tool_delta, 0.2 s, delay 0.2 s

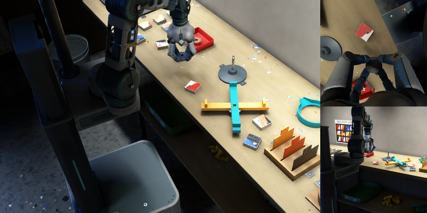R 3 1026 1294, 1 100 1, -70 0 71, 37, tips 0 -27 156, 28 0 157, 0 29 158, -28 0 157. Base. Camera 1961, -6 71 70, 100 9 0

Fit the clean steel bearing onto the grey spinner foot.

R437428486500501500485t500530482i456500470m500455468r545500468 B500500500
